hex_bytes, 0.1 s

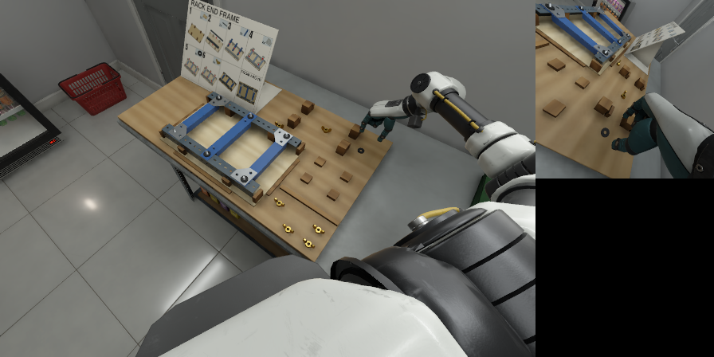R 336 591 548, -1 100 0, -79 -1 62, 29, tips 15 17 127, 14 80 128, 7 43 74, -10 40 66, -21 39 59. Base. Head -26 57. Camera 709, 0 84 54, 100 0 0

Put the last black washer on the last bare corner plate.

8008008008008008004D78007D27F68098497F0800800800800800800800800800800800800800800
